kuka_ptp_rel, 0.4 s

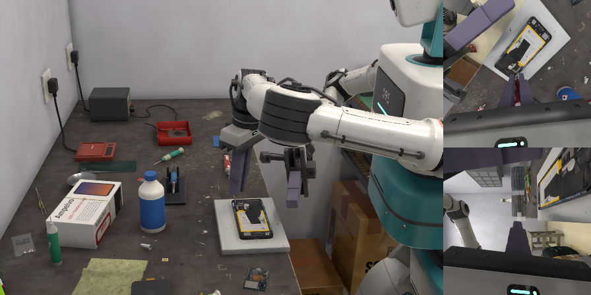R joints 32 65 -75 126 -6 21 -29, 313 -11 86, 16 99 -5, -17 -3 -99, 0. L joints 100 -1 -99 84 96 -78 51, 433 -93 72, 9 -6 -99, 55 83 0, 11. Torso joints 275. Base. Camera 432 973 646, 3 -91 -41, -100 -4 1

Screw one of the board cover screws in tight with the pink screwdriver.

R: PTP_REL {A1 -0.08, A2 -0.10, A3 -0.01, A4 -0.14, A5 -0.02, A6 0.05, A7 -0.08}
R: GRIP(0.5)
L: PTP_REL {A1 -3.96, A2 2.27, A3 3.85, A4 -2.86, A5 1.40, A6 -1.73, A7 -55.44}
L: GRIP(0.0)
SET_torso({t1 0.8})
